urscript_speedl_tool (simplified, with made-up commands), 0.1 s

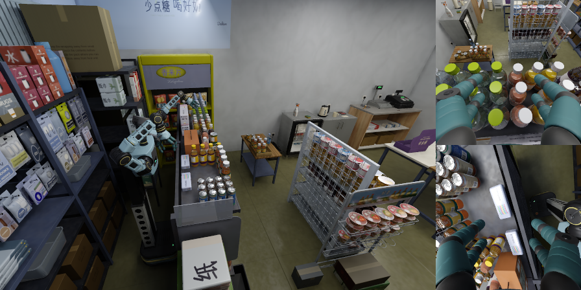R -330 636 1040, 22 97 -3, -97 22 12, 74, tips 18 -45 131, 19 45 131, -19 45 131, -19 -45 131. L -226 641 1943, 77 64 9, 11 0 -99, 82, tips 19 49 131, 19 -49 131, -19 -49 131, -19 49 131. Base. Camera 926, 0 50 86, 100 0 0

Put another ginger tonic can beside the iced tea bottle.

right: speedl(in_tool([0.000, 0.000, 0.000, 0.00, 0.00, 0.00]), a=5)
right: rq_move(86)
right: set_thumb([0.000, 0.000, 0.000])
right: set_index([0.000, 0.000, 0.000])
right: set_middle([0.000, 0.000, 0.000])
right: set_ring([0.000, 0.000, 0.000])
left: speedl(in_tool([0.000, 0.000, 0.000, 0.00, 0.00, 0.00]), a=5)
left: rq_move(69)
left: set_thumb([0.000, 0.000, 0.000])
left: set_index([0.000, 0.000, 0.000])
left: set_middle([0.000, 0.000, 0.000])
left: set_ring([0.000, 0.000, 0.000])
set_base([-0.010, 0.228, -0.05])
